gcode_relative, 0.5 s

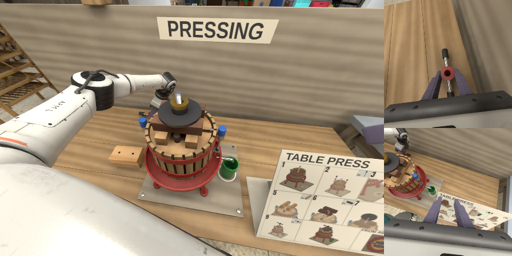R 351 -176 400, 45 21 -87, 42 -91 0, 38. L 579 471 27, -10 49 -87, 98 20 0, 40. Base. Camera 144 32 529, 63 27 -73, 39 -92 0

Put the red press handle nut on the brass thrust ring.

T2 G91 G1 X-16.6 Y-70.4 Z73.5 A0.2 B0.2 C-10.9 S29.6
